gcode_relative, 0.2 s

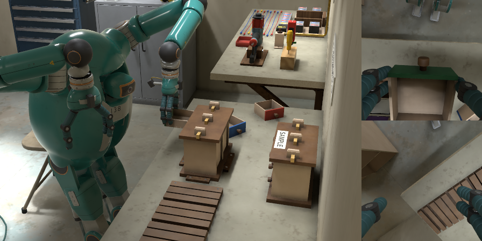R 352 -464 284, 1 0 -100, 42 91 0, 98, tips 0 -58 146, 12 56 147, -12 57 147. L 349 16 142, 0 0 -100, -17 99 0, 82, tips 0 51 146, 12 -48 147, -12 -48 147. Base. Camera 1092 -1368 885, -41 80 -44, 90 45 -2

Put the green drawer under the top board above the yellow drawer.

T1 G91 G1 X0.0 Y0.0 Z0.0 A0.0 B0.0 C0.0 S98.3
T2 G91 G1 X4.4 Y-0.3 Z0.0 A0.0 B0.0 C0.0 S67.9
